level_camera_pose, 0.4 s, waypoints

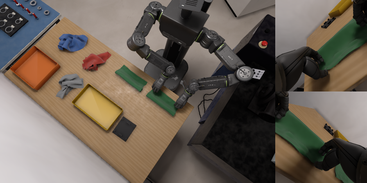R 153 1245 388, -8 99 -11, -62 -13 -77, 27, tips 12 20 104, 18 59 105, 3 59 105, -11 59 102, -23 61 92. L 290 1246 279, -8 99 -11, 62 13 78, 26, tips 13 -20 104, 17 -59 105, 3 -59 105, -10 -59 102, -23 -61 92. Base. Camera 2095, 0 96 28, 100 0 0
R538811347492599489438487423027t500500500i500500500m500500500r500500500l500500500 L573811320492599489562513578026t500500500i500500500m500500500r500500500l500500500 B500500500

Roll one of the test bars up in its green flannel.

R535803350493599490438488422027m500501500 L572804322490599488561516577026t500501500
